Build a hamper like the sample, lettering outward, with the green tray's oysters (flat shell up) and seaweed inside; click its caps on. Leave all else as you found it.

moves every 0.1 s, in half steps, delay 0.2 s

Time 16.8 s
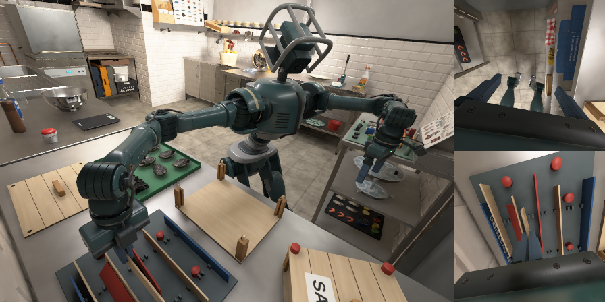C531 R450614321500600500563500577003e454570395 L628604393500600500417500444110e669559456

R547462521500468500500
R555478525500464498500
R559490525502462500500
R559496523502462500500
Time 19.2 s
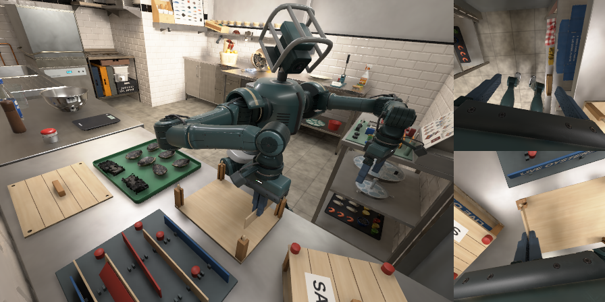C531 R526608347500600500426500567003e464571384 L628604393500600500417500444110e669559456

hold
R500500500
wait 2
R499502496502502498500
R497506491
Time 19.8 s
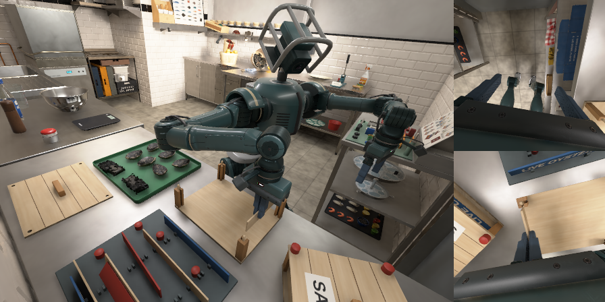C531 R527609347500600500426500567003e464571385 L628604393500600500417500444110e669559456

R499512494
R500518498
R500522500
R500522500
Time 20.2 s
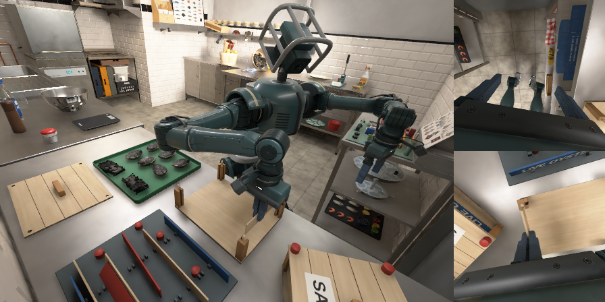C531 R526611346500600501426500568003e464571385 L628604393500600500417500444110e669559456

R500522500
R500520500
R500512500
hold
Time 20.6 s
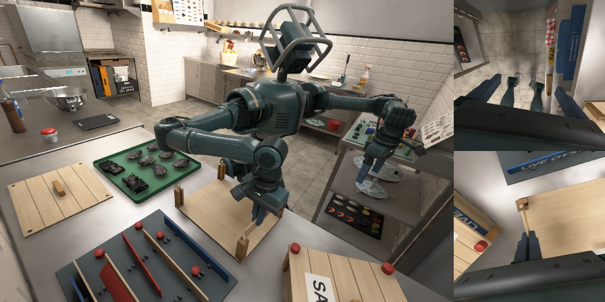C531 R526616346500600501426500568003e463572385 L628604393500600500417500444110e669559456

R500500500
hold
R500502500
R500514500
R500528500
R500542502
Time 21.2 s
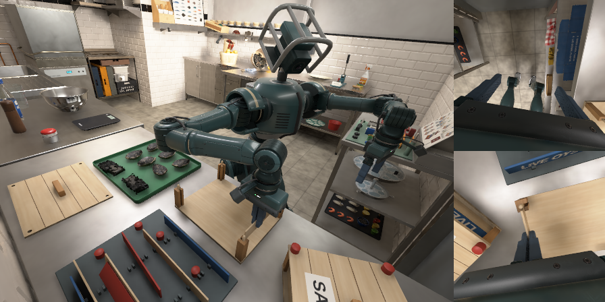C531 R526617346500600501426500568003e463572385 L628604393500600500417500444110e669559456

R500552502
R500552500
R500546500
R500532500
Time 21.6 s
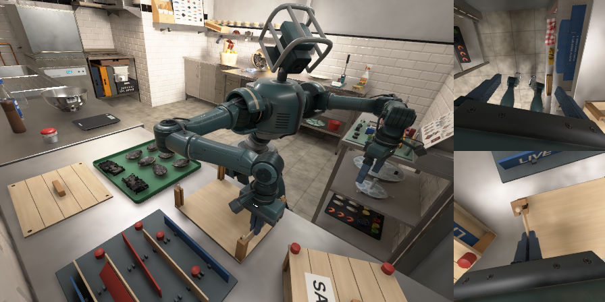C531 R526627346500600501426500568003e462574386 L628604393500600500417500444110e669559456

R500520500
R500510500
hold
hold
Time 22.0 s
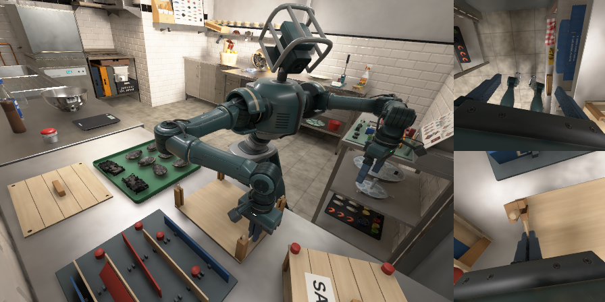C531 R526632346500600501426500568003e462575386 L628604393500600500417500444110e669559456

R500500500500500500511
hold
hold
hold
hold
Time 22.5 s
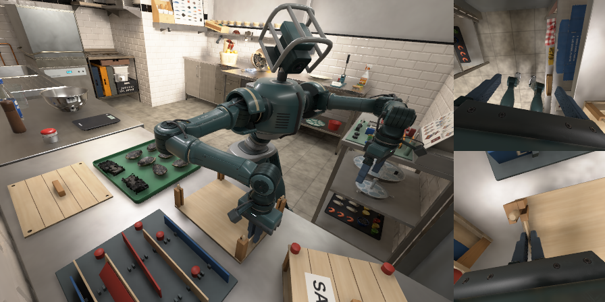C531 R526632346500600500426500568014e462575386 L628604393500600500417500444110e669559456

hold
R500496500
R500482500
R498466500
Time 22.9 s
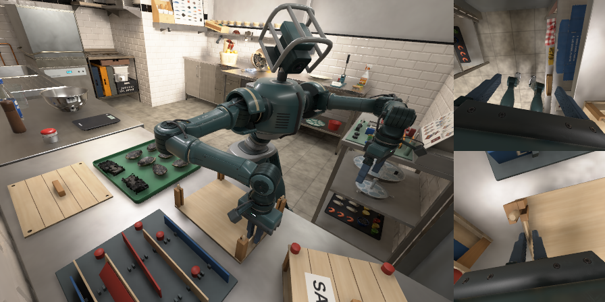C531 R526632346500600501426500568014e462575386 L628604393500600500417500444110e669559456

R492444499500504500500
R482430497500508500500
R459432490498516500500
R438448484498526500500
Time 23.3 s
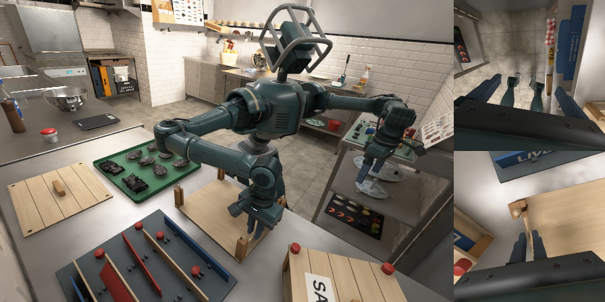C531 R525623346500600500428500569014e462573387 L628604393500600500417500444110e669559456

R422472480498534502500
R416490479496536501503
R414498479496536499500
R414500479496536499500
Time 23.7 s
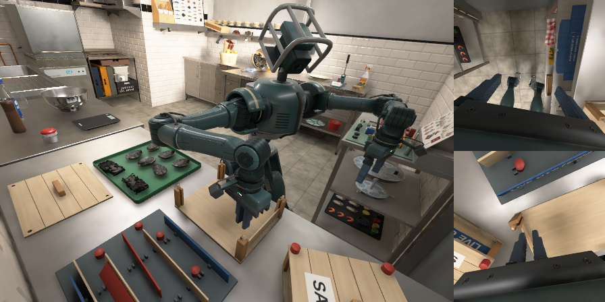C531 R512614343500600499443501582015e455571394 L628604393500600500417500444110e669559456

R415502477496536501500
R415502477496536501500
R412500478496536499500e479500529
R412500478496536499500
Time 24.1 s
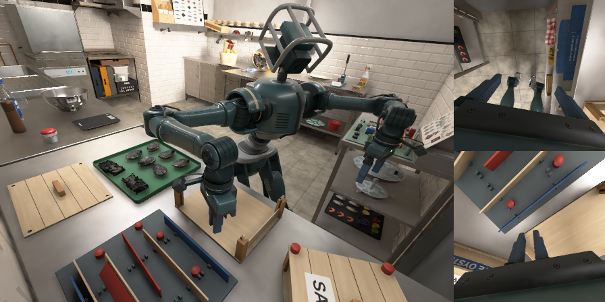C531 R493614339499600495466504594017e449569403 L628604393500600500417500444110e669559456

R414500479494536501500
R414500479496536501503
R415498477496536499500
R413500476496536499500
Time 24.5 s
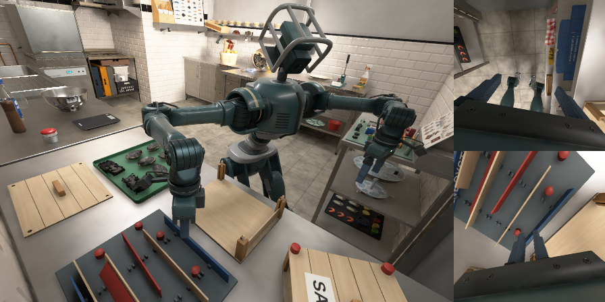C531 R475614335498600493492507599017e446568408 L628604393500600500417500444110e669559456

R412500478494536501500
R412500478494536501500
R414498479496536501500
R414500479496536501500e503508490
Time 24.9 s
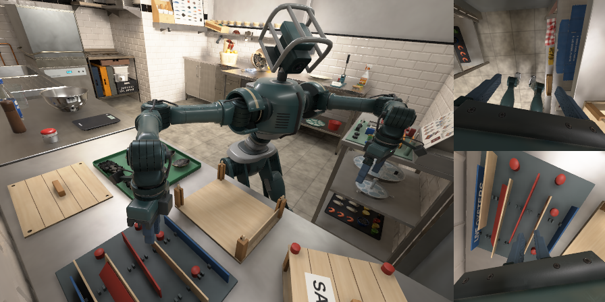C531 R456614331496599490519510598020e446568410 L628604393500600500417500444110e669559456

R412500478496536501500
R412500478496536499503
R413500476496536499500
R416504479496534501500
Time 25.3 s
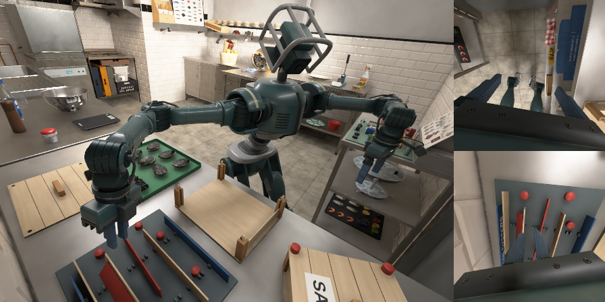C531 R437614327493599489544513589020e447569406 L628604393500600500417500444110e669559456

R432516483496528501500
R453530489496520501500
R475538492498510502500
R490534497
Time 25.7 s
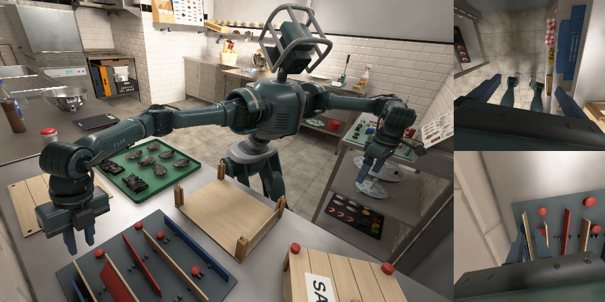C531 R422616323491599488563515576023e450570401 L628604393500600500417500444110e669559456

R500520500
R502506500500500500500
hold
R500500500
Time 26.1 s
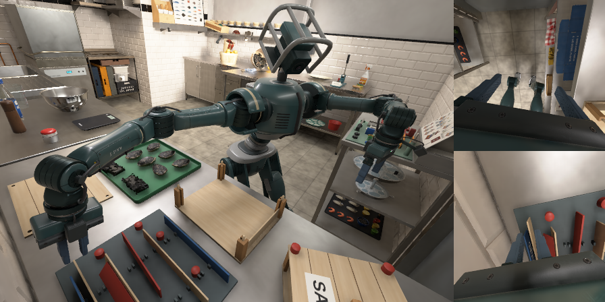C531 R420622323489599488565516575023e451570400 L628604393500600500417500444110e669559456

hold
hold
R500514498500500500497
R498528498
R496538497
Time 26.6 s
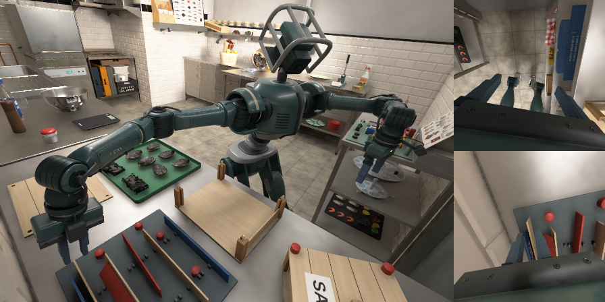C531 R419623323490599488565516574022e451570400 L628604393500600500417500444110e669559456

R496540497
R497536495
R497528495
R498516498
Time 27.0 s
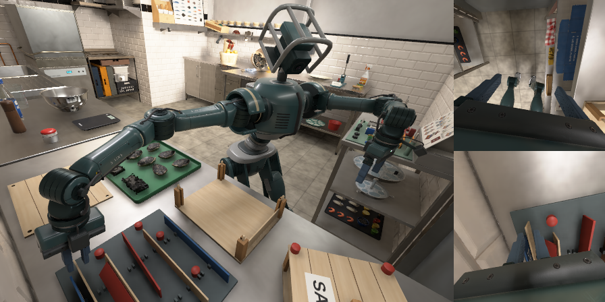C531 R419631322489599488565516575020e452571399 L628604393500600500417500444110e669559456

R500506500
hold
R500500500500502500480
hold
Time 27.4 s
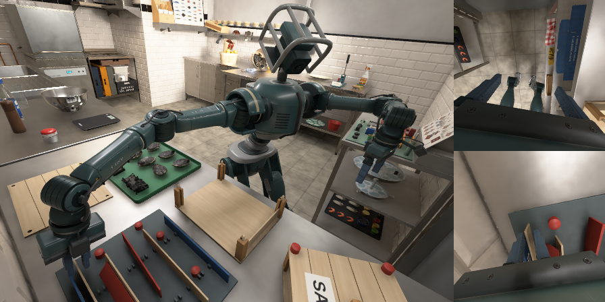C531 R418633322489599488565516574020e452571398 L628604393500600500417500444110e669559456

R500500500500500500500
hold
hold
hold
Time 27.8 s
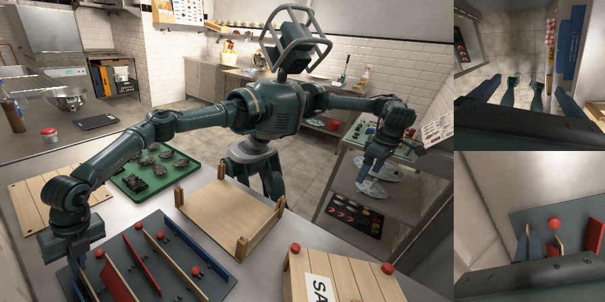C531 R418633322489599488565516574003e452571398 L628604393500600500417500444110e669559456

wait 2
R500482500
R500462500
R500440500
R500428502
R501422506500496500500
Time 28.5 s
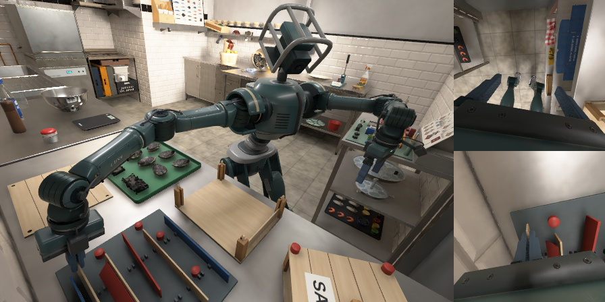C531 R418628322489599488565516574003e452570398 L628604393500600500417500444110e669559456

R504424513500492500500
R510432526502484502500
R517442537504476503500e476498537
R523460548504468501500
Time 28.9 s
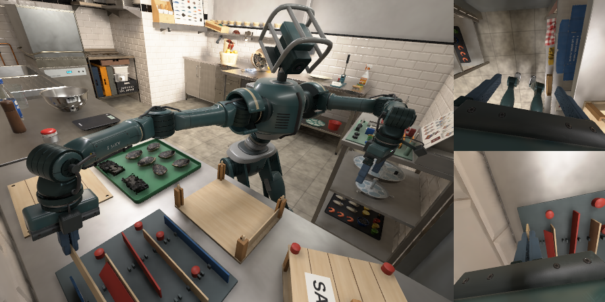C531 R419612324490599488562516577003e450569401 L628604393500600500417500444110e669559456

R528478553504464499500
R530492557506462499500
R534498556506462499500
R536500554506462499500e480504552
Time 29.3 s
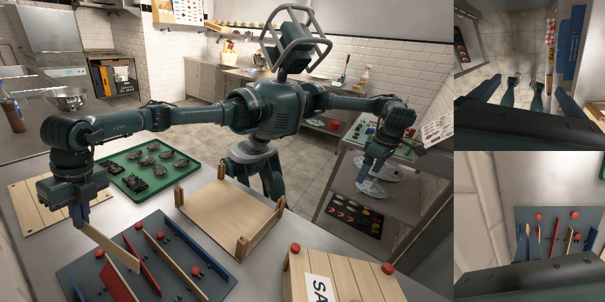C531 R425604334492599488542514590003e444568413 L628604393500600500417500444110e669559456

R536500554504462501500
R538500552504462501500
R540502553506462499500
R542500553506462499500
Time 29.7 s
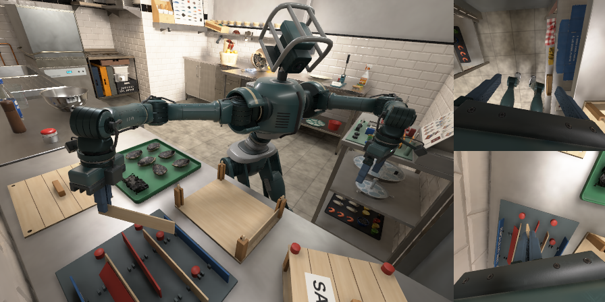C531 R432604345495599490515511598003e441569425 L628604393500600500417500444110e669559456

R542500553506462499500
R544500553504462501500e495484548
R546502554504462501500e495488544
R548500554506464499500e497488544
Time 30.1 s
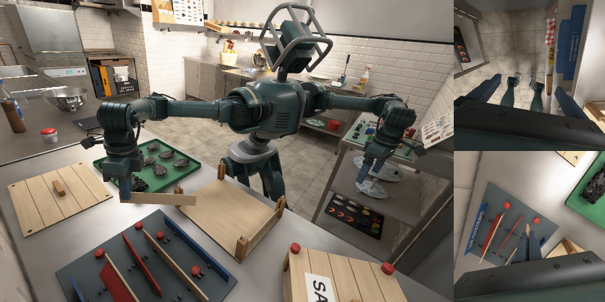C531 R441604356497600492487507599003e439568434 L628604393500600500417500444110e669559456

R550500554506464499500e500480540
R552502555506462501500e500486540
R554500555504462499500
R554502557504462499500
